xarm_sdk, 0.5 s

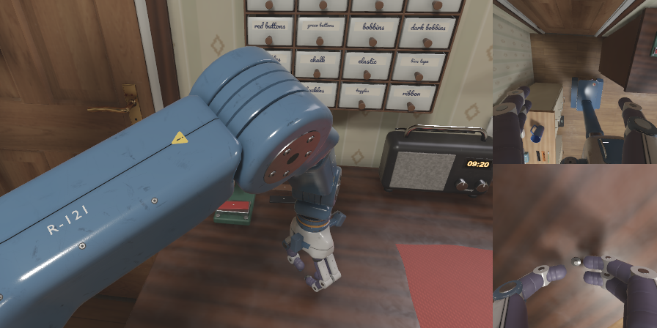R 512 -531 872, -1 0 -100, -70 -71 1, 21, tips 0 -20 129, 12 19 131, -12 19 131. L 548 225 1381, 0 0 -100, 0 -100 0, 126, tips 0 75 145, 12 -74 147, -12 -74 147. Camera 26 -492 1478, 81 13 -57, 14 -99 -2
right.set_servo_cartesian([511.6, -530.5, 872.1, 179.6, 0.5, -44.8])
right.set_gripper_position(145)
right.move_thumb(0.0, -19.8, 129.2)
right.move_index(11.5, 18.9, 130.6)
right.move_middle(-11.5, 18.7, 130.5)
left.set_servo_cartesian([548.4, 225.2, 1381.1, -180.0, 0.2, 0.0])
left.set_gripper_position(850)
left.move_thumb(0.0, 75.1, 145.4)
left.move_index(11.5, -74.1, 146.5)
left.move_middle(-11.5, -74.1, 146.5)

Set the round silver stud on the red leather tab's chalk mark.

right.set_servo_cartesian([510.0, -530.3, 862.2, 179.9, 0.0, -45.0])
right.set_gripper_position(148)
right.move_thumb(0.0, -19.8, 129.1)
right.move_index(11.5, 18.3, 130.3)
right.move_middle(-11.5, 18.3, 130.2)
left.set_servo_cartesian([548.4, 225.2, 1381.2, -180.0, 0.1, 0.0])
